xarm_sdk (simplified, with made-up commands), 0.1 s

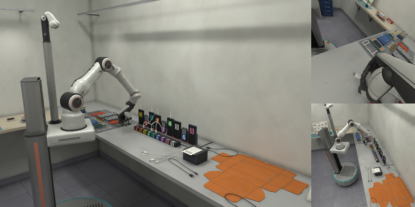R 490 308 835, 9 -22 -97, -67 71 -23, 0, tips 24 57 155, 26 75 156, 9 64 89, -15 61 80, -31 59 73. Base. Camera 19 -1691 1538, 34 91 -24, 94 -35 -1
arm.set_servo_cartesian([489.6, 307.8, 835.2, -166.8, -4.9, -137.8])
arm.set_gripper_position(0)
arm.move_thumb(24.3, 57.3, 154.6)
arm.move_index(26.4, 75.0, 156.3)
arm.move_middle(9.0, 64.3, 89.5)
arm.move_ring(-14.5, 61.1, 80.1)
arm.move_little(-30.9, 59.4, 72.8)
base.move(0.0, 0.0, 0.0)

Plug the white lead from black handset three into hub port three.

arm.set_servo_cartesian([499.0, 307.3, 866.8, -172.8, 4.6, -140.3])
arm.set_gripper_position(2)
arm.move_thumb(25.3, 66.3, 149.7)
arm.move_index(27.5, 66.9, 151.4)
arm.move_middle(8.9, 64.1, 90.2)
arm.move_ring(-14.9, 61.4, 79.8)
arm.move_little(-30.7, 59.4, 72.0)
base.move(-0.2, -0.1, 0.0)
